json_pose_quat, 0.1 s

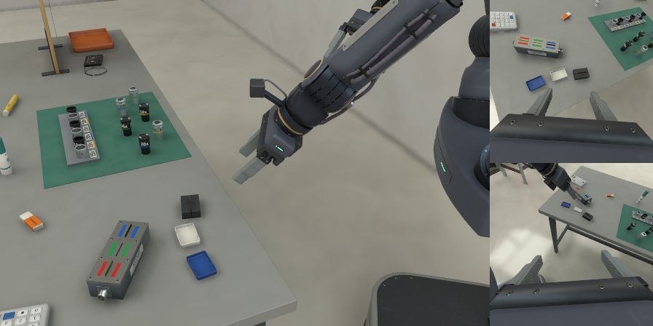R 393 -58 260, 44 60 -67, 88 -45 17, 110. L 571 245 170, 64 -3 -77, 8 -99 10, 70. Camera 414 952 641, 18 -82 -55, -98 -21 0
{"right": {"position": [0.393, -0.058, 0.260], "rotation": [0.142, -0.763, -0.503, -0.381], "gripper": 0.110}, "left": {"position": [0.571, 0.245, 0.170], "rotation": [0.034, 0.939, 0.055, 0.339], "gripper": 0.070}}

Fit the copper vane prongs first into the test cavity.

{"right": {"rotation": [0.142, -0.762, -0.503, -0.382]}, "left": {"position": [0.612, 0.224, 0.152], "rotation": [-0.005, 0.939, 0.102, 0.329], "gripper": 0.066}}
